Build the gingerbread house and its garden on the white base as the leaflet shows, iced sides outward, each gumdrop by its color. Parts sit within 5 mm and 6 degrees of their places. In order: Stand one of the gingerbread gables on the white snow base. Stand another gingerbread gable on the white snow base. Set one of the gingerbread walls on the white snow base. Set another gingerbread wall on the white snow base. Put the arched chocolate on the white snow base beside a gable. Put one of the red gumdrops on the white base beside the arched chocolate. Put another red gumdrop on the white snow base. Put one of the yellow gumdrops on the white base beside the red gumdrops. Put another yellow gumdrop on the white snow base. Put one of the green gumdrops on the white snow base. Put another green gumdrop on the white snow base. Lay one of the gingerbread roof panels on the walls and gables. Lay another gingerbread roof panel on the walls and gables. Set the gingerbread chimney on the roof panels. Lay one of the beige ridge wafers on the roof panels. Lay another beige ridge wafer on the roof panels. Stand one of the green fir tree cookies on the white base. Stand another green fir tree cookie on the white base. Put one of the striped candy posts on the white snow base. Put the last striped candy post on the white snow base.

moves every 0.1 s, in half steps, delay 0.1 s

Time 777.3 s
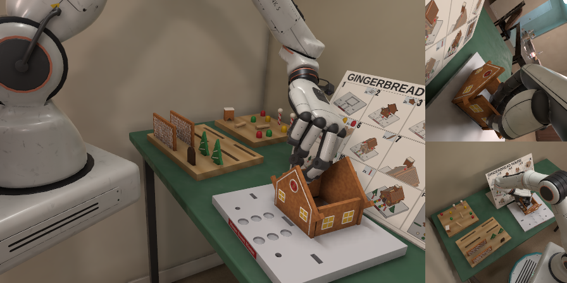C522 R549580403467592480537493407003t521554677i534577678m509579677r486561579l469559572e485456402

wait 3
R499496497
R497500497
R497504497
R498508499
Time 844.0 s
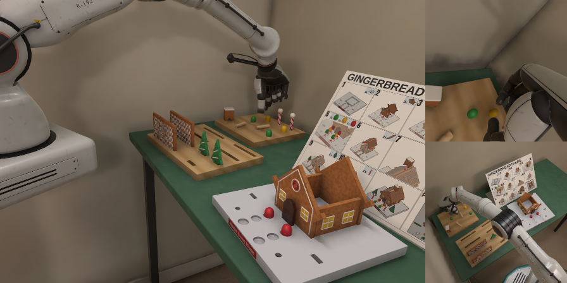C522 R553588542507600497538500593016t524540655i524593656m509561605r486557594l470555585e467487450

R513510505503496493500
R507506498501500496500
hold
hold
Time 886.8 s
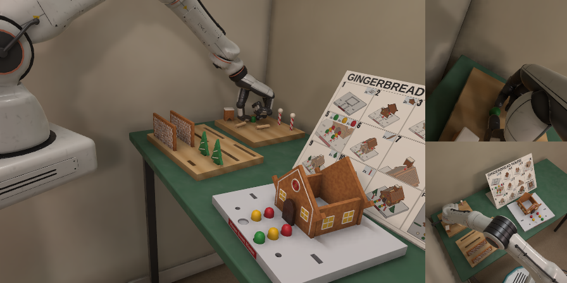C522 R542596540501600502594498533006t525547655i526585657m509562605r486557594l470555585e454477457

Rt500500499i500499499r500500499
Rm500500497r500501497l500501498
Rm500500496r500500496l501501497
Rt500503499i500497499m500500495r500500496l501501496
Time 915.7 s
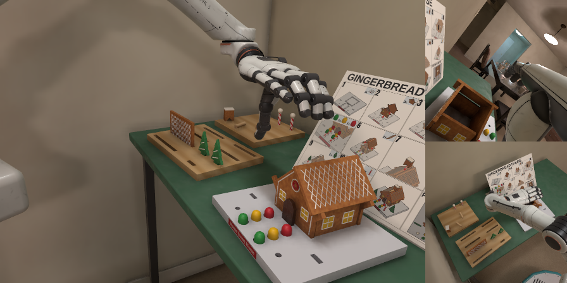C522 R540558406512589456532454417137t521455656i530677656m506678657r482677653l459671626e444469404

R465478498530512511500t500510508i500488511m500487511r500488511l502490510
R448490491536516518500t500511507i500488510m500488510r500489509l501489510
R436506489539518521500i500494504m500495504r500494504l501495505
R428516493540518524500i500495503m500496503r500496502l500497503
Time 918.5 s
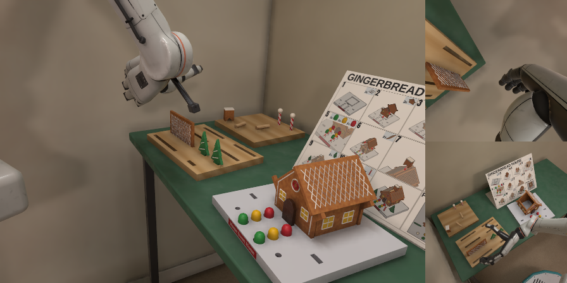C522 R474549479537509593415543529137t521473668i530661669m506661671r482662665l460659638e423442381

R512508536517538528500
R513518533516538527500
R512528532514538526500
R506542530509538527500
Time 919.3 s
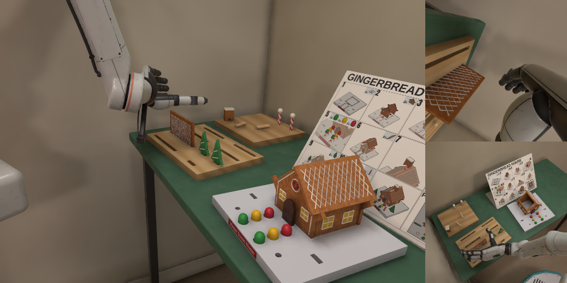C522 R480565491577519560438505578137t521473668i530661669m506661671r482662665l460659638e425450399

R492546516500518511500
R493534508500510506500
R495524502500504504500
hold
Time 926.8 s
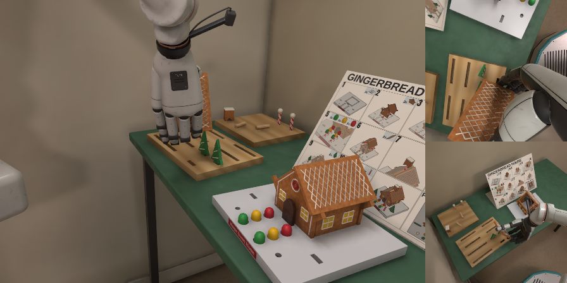C522 R487554448492541591513591460137t524482674i532651673m505646674r482662665l460659638e408434370

R515500482493490491500
R533500463484480481500
R546498451477476475500
R551498444474474471500
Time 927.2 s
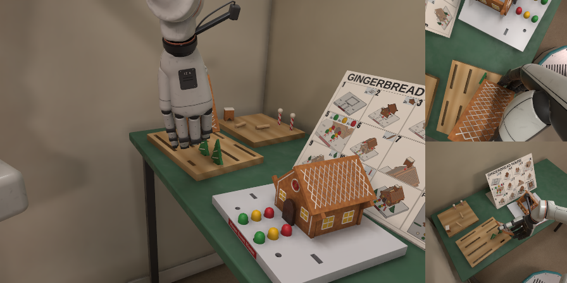C522 R493555441487552584529584453137t524482674i532651673m505646674r482662665l460659638e409434370

R556496442473474471500
R558494441471472470500
R560492441471472470500
R561490444470472472500
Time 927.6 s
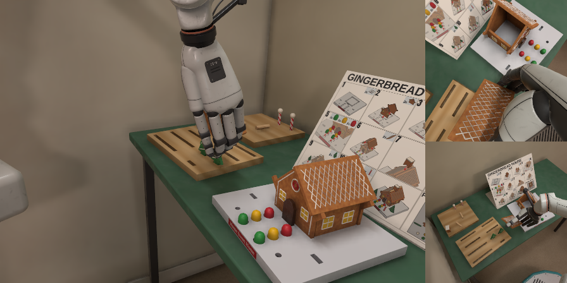C522 R505555427484571568556564447137t524482674i532651673m505646674r482662665l460659638e410435369

R563488445467472473500
R563486446467470473500
R562486453469470476500
R562486455467470475500
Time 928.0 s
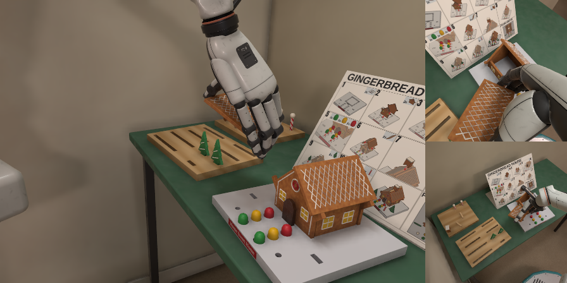C522 R519553415486588546578539451137t524482674i532651673m505646674r482662665l460659638e413436370

R562486459466468477500
R558486464467468479500
R557488468467468479500
R553492473465468480500
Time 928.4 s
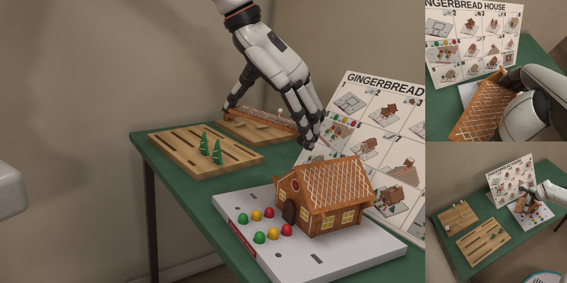C522 R533552405492598520593515466137t524482674i532651673m505646674r482662665l460659638e418438371

R548496479464468482500
R544498484465466485500
R540502489466466487500
R537506492466466489500
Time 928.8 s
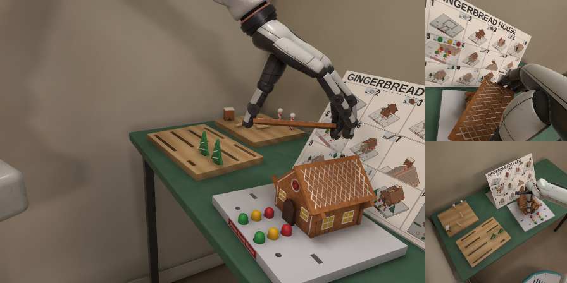C522 R544552400501600493599499489137t524482674i532651673m505646674r482662665l460659638e423440373

R533512497466464489500
R530518500465464491500
R523522502466466494500
R518526504468466494500
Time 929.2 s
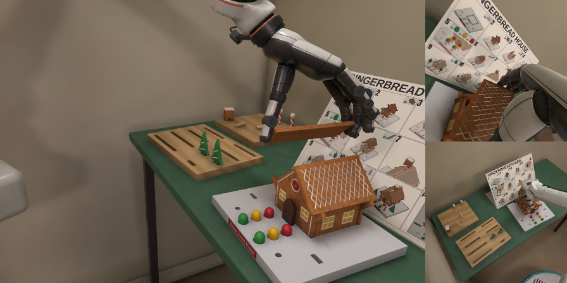C522 R551556399511594469598494516137t524482674i532651673m505646674r482662665l460659638e428443377

R511530504473470498500
R506534502477474500500
R503536499480480501500
R499532497485484501500
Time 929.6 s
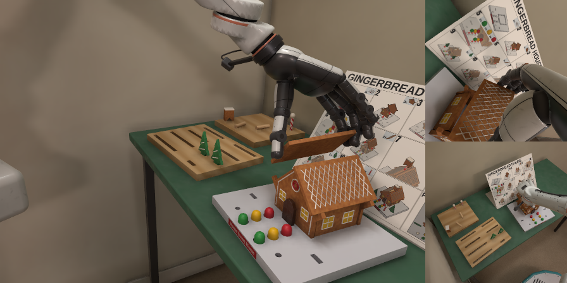C522 R554563398519587454593499536137t524482674i532651673m505646674r482662665l460659638e433447379

R499526497
R497520497
R497510497500500500500
R498502499
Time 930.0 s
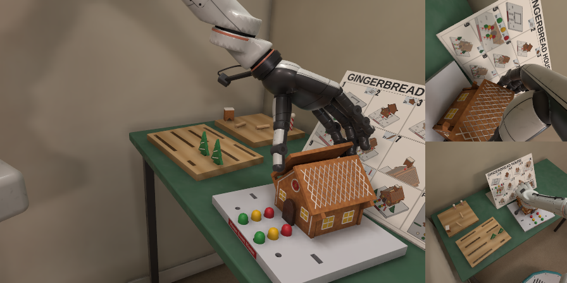C522 R554568398520585452592501540137t524482674i532651673m505646674r482662665l460659638e435449380

hold
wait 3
R496496499
R496494499
hold
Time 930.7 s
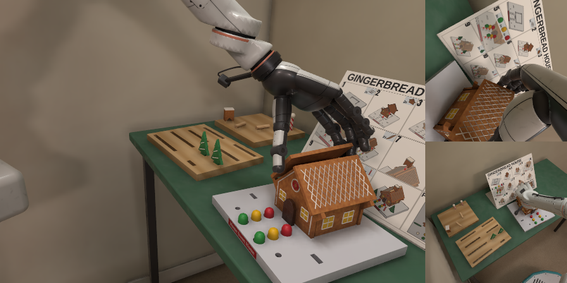C522 R554568398520585452592501540137t524482674i532651673m505646674r482662665l460659638e435448380

hold
hold
R500502496507500505500
R500506494514502509500
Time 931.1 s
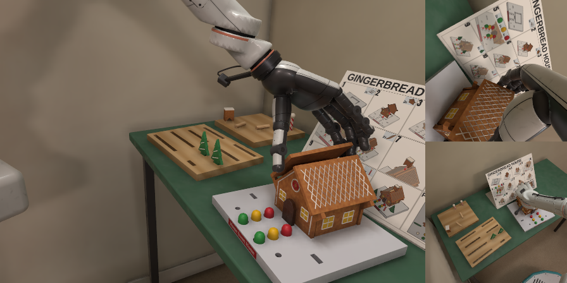C522 R554568398520586452592501540137t524482674i532651673m505646674r482662665l460659638e435448380

R501506492512502509500
R500504496509502505500
hold
R498496499502500501500
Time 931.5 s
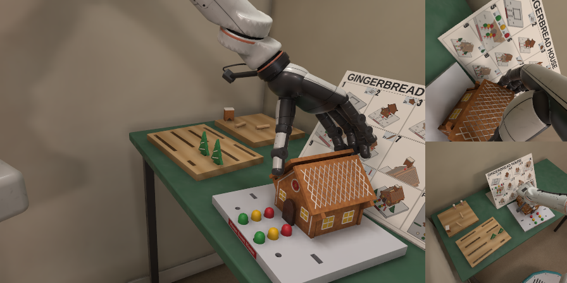C522 R554570397514590459592503539137t524482674i532651673m505646674r482662665l460659638e436449378

hold
hold
hold
R496498499
R496500499
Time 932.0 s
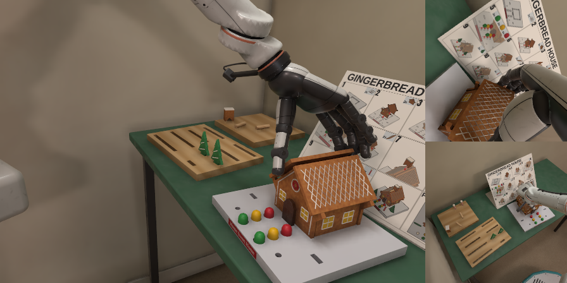C522 R554570397514590459592503539137t524482674i532651673m505646674r482662665l460659638e436449378

R496502499
R496502499
R498502499
R498502499
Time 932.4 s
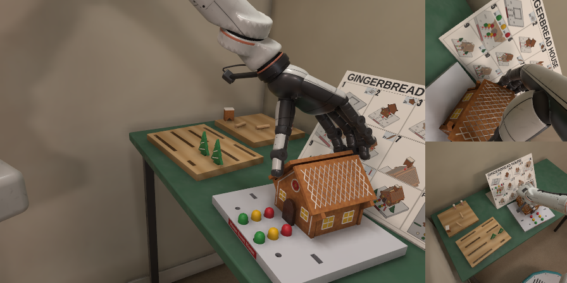C522 R554571397514590459592503539137t524482674i532651673m505646674r482662665l460659638e436449378

R498502499
R498502499
R498502499
hold
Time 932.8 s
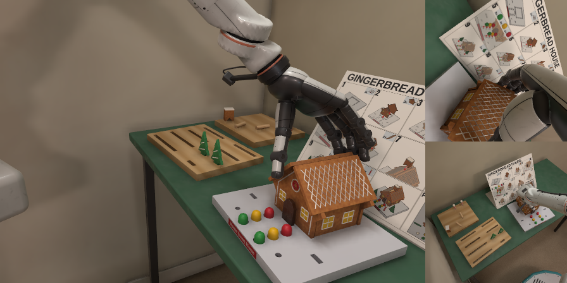C522 R554572397514590459592503539137t524482674i532651673m505646674r482662665l460659638e437449378

hold
Rt500508502i500496501m500497500
Rt501500500i500499500m500499500
Rt500499499i500501499m500501499r500501499l500501499
Rt500498499i500502499m500502499r500502498l500502498
Rt500498498i500503498m500503498r500503498l500503497
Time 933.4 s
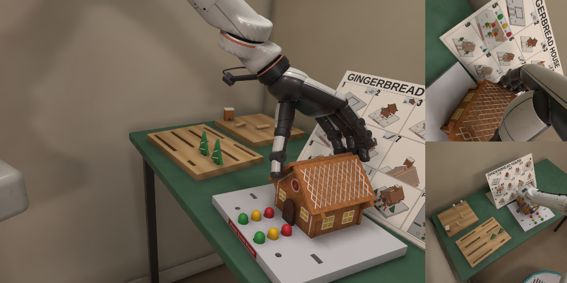C522 R554572397514590459592503539137t524480673i532652672m505647673r482662665l460659637e437449378

Rt500497498i500503498m500503498r500504497l500504497
Rt500496498i500503498m500504498
R498494499t498493496i499506498m500507499r500501500l500500501
R498482499i498506499m501508500r500498502l500497502
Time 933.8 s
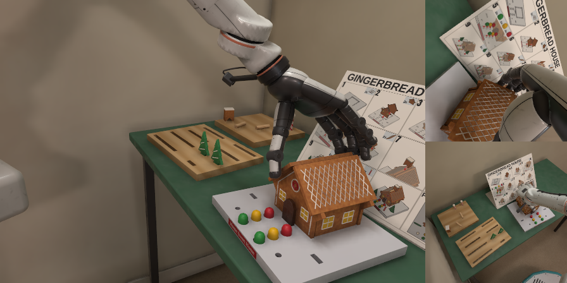C522 R554572397514590459592503539137t524477671i532656669m505651671r482666662l460663634e437449378

R496464500t498497497m501507500r500496503l500496503
R488446508499498502500i499500501m500505500r500496503
R475438521499494504500i499499501m500503499
R452448542496488511500t499499500l500499501
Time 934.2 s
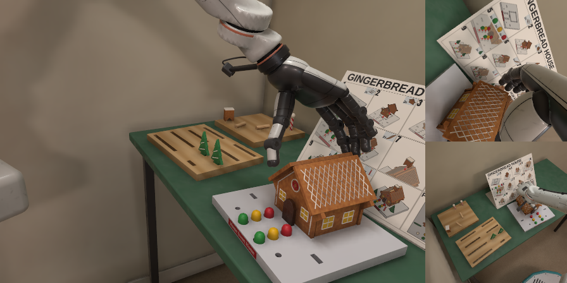C522 R553565398514590459592504540137t522473668i531661669m506659671r482663665l460659637e434447377

R433464560493480519500
R420482571489474524500
R416492571488470527500
R414498570488468527500
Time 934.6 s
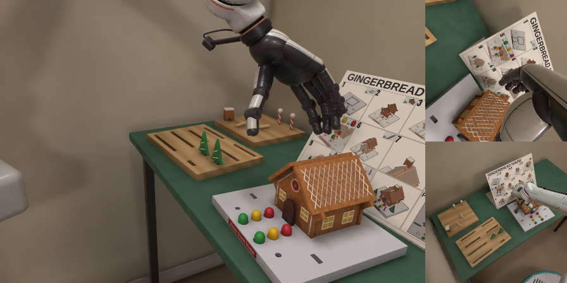C522 R537557411510589455582519554137t521472668i530661670m506661670r482662666l460658638e424442380

R414502570488468526500
R415506567489472524500
R419506562490474520500
R426504556490478515500
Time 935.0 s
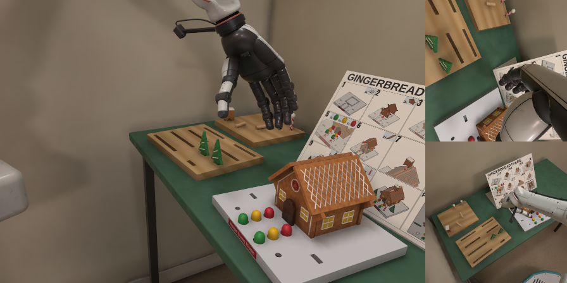C522 R519557426507585448563537569137t521472668i530660670m506661670r482662666l460658638e420441384

R433504548493484512500
R446502537497490509500
R455498530497494507500
R466496522
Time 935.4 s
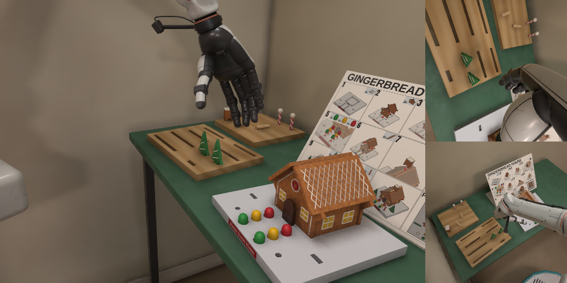C522 R506558436507583444551545573137t521472668i530660670m506661670r482662666l460658638e417441387

R478496513499500502500
R487498506
hold
hold
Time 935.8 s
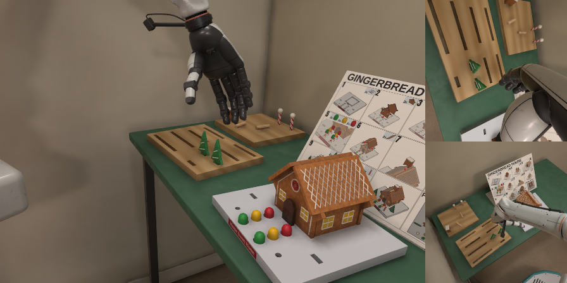C522 R502557439507582444550546573137t521472668i530660670m506661670r482662666l460658638e416441387

hold
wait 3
R501500498
hold
hold
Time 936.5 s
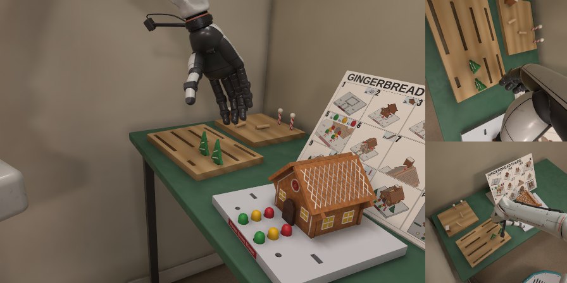C522 R502558439506582444550546573137t521472668i530660670m506661670r482662666l460658638e416441387

hold
B503499500
B513494500
B526488500
B538482500
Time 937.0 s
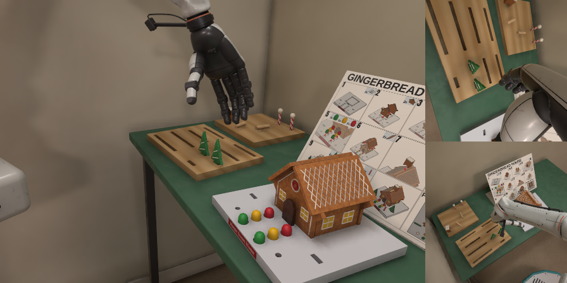C522 R505557440507583444550546573137t521472668i530660670m506661670r482662666l460658638e422441390

B546478501
B551476501
B552476500
B548477500
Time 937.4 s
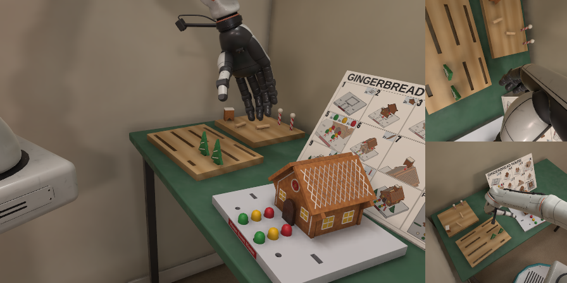C522 R523558449507583444550546573137t521472668i530660670m506661670r482662666l460658638e437441398

B540481500
B530486500
B518492500
hold
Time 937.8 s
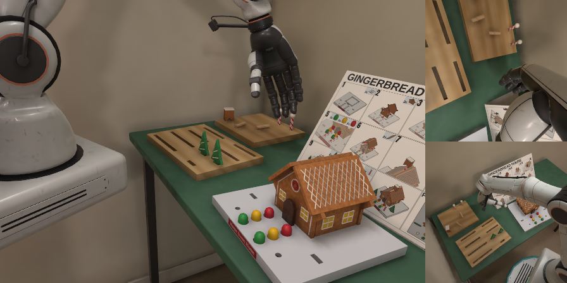C522 R542558459506582444550546573137t521472668i530660670m506661670r482662666l460658638e456441408

hold
hold
hold
R500500500
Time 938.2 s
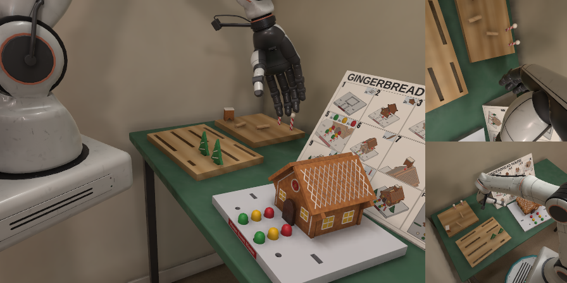C522 R542557459506583444550546573137t521472668i530660670m506661670r482662666l460658638e456441408

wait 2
Rt500501500
Rt500503502i501497502m500499501r500490502l500499501
Rt500507505i502491506m502495504r500451501l502475513
Rt500511507i503491506m503491506r502405468l506426508
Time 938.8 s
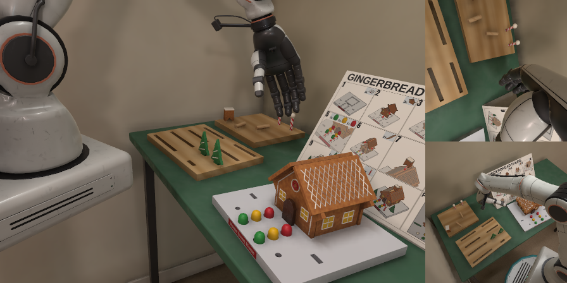C522 R542558459506582444550546573137t521473669i530659671m506660671r482655667l460657639e456441408

Rt500511506i503486507m503490506r503411433l510402470
Rt500506503i502495503r504453434l507428437
Rr502489466l505473443
Rr500499493l502498476
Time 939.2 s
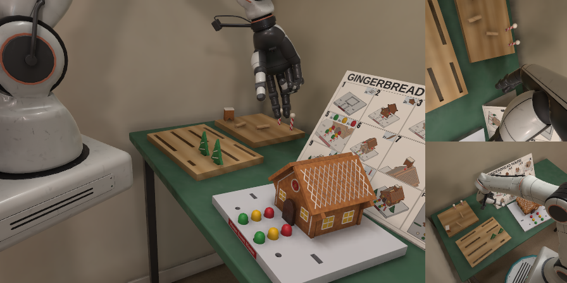C522 R542558459506582444550546573137t521484675i534647678m509650678r485558602l469554601e456441408

Rr501500497l501501493
R498500506t500508501i500492501m500494500r500501494l501501496
R494502517504496501500t500513501i500486501m500489500
R487502534506492500500t500515501i500486500m500488500l500500498
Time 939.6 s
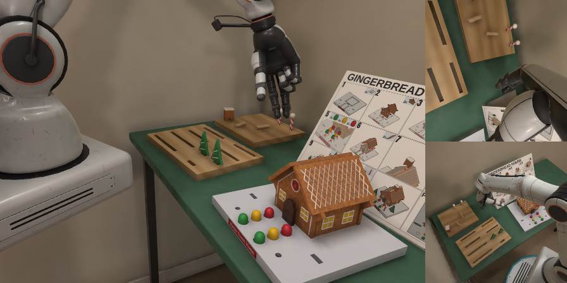C522 R542558461506583444550546574136t521487676i534643678m509646678r486558596l470556586e456441409

R482502553511488500500i500488500m500488500
R478506571516484502500i500488500m500488500
R476508583520478503500i500487500m500488500
R473508588524474505500t500501498i500488500m500488500
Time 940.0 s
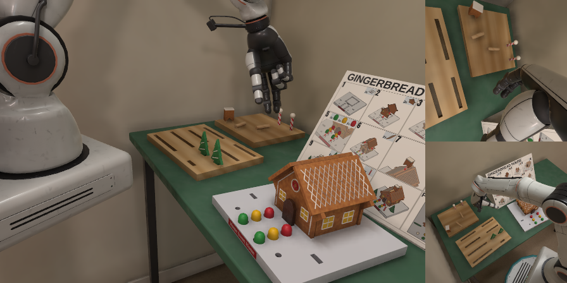C522 R538559474511587452541539582105t521502678i534625678m509630678r486557594l469555585e456442412

R472510592525472507500t500507500i500488500m500488500
R473510590526472510500t500512500i500488500m500488500
R473510590527470512500t500512500i500488500m500488500
R475510591527470512500t500511500i500488500m500488500
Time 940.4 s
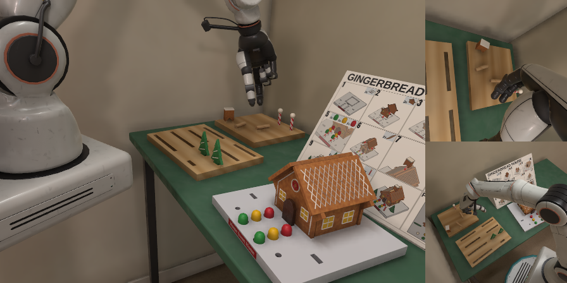C522 R532562496514594470520527594081t521510677i534610678m509615678r486557594l469555585e459445416

R477512590527472514500t500511500i500488500m500488500
R477514590526472516500t500511500i500495500m500488500
R476516593523474517500t500511500i500495500m500494500
R476518592520476516500t500511500m500495500
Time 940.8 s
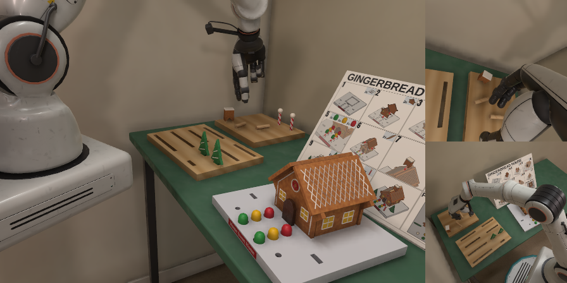C522 R526565517509599489496511599054t521523677i534598678m509599678r486557594l469555585e465453424

R476518587518478515500t500511500m500497500
R477520579515484512500t500501500m500498500r500500499
R480522571511492506500t501505499i500496499m500495499r500500497l501500498
R483526556t500504500i500500501m500499500r500500499l501500500
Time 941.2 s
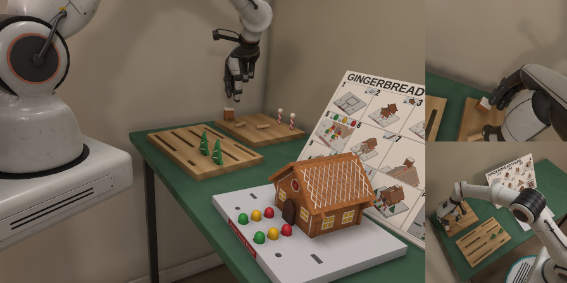C522 R521570536501600499481501598042t521532677i534595678m509596678r486557594l469555585e471464434

R485530539504500501500t500506499i500499499m500499499l501500500
R491530524t499500500i500502500m500502500r500500501l500500501
R496524511t500501500i500501500
R499516502m500501501
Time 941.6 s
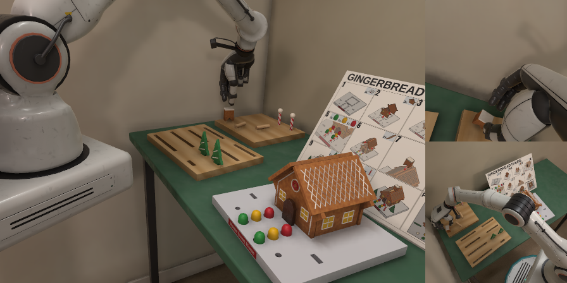C522 R518577544500600500481500598037t521537676i534594677m509595677r486557594l470555584e471470439

hold
hold
hold
hold
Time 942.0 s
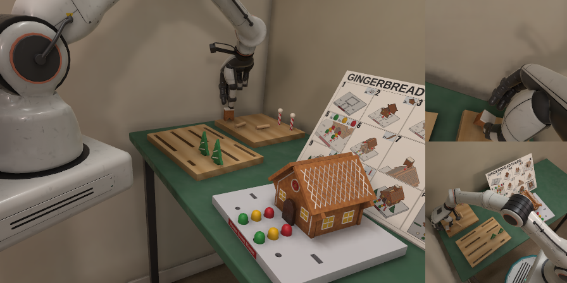C522 R518578544500600501481499598036t521538676i534595678m509596678r486557594l470555584e472470439

R501514498
R501528496
R501532496
R501524498
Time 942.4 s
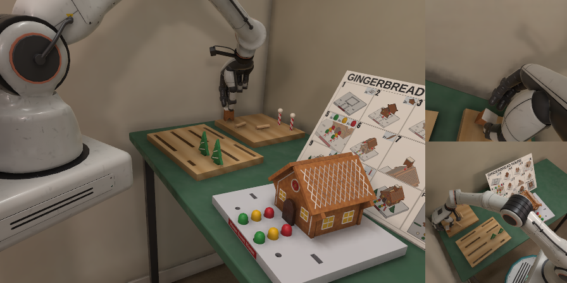C522 R518583544500600501481499598036t521538676i534595678m509596678r486557594l470555584e473472440

R499516497
R499510497
hold
hold
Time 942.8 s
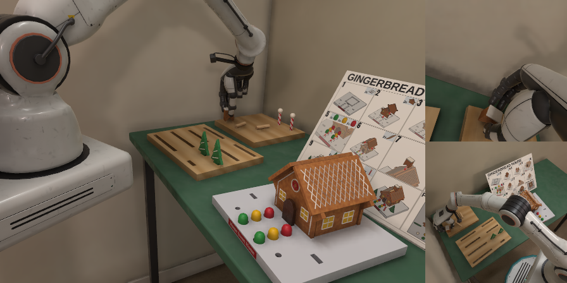C522 R518586544500600501481499598036t521538676i534595678m509596678r486557594l470555584e473473440

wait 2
Rt500502500i500497500m500497500
Rt500504500i500495500m500495500
Ri500495500m500495500
Rt500504500i500494500m500495500
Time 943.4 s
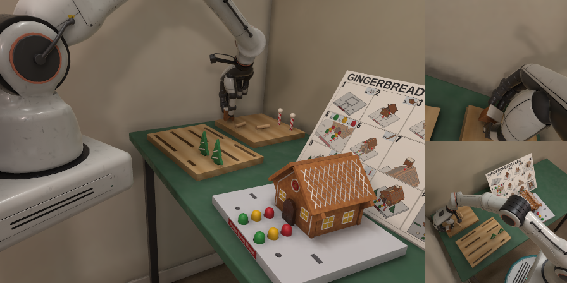C522 R518586544500600501481499598030t522540676i534591678m509592678r486557594l470555584e473473440

Rt500503500i500494500m500495500
Rt500503500i500494500m500495500
Rt500503500i500494500m500495500
Rt500499500i500498500m500499500
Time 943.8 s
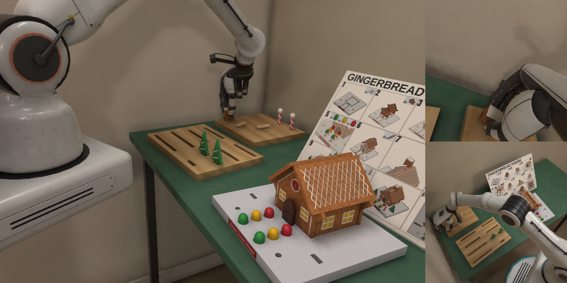C522 R518586544500600501481499598022t522543677i534585679m509586678r486557594l470555584e473473440

Rt500505499i499497499m500498499r500500499l501500499
Rt501510497i499496498m500497498r500500496l501501496
Rt501514496i499495497m500495497
Rr500500496l501501496
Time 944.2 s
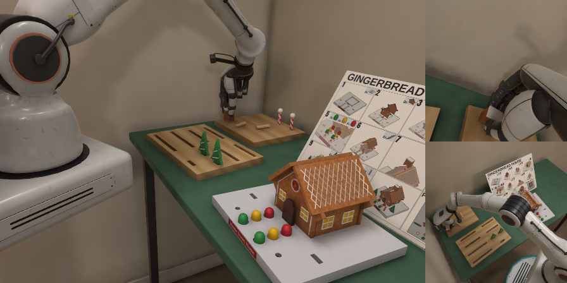C522 R518586544500600501481499598020t521544676i534584678m509586678r486557591l470556582e473473440

Ri499493498m499494498r500500496l501501497
Rt501512497r500500496l501501497
Rr500501496l500501497
R501496498r500501496l500501497
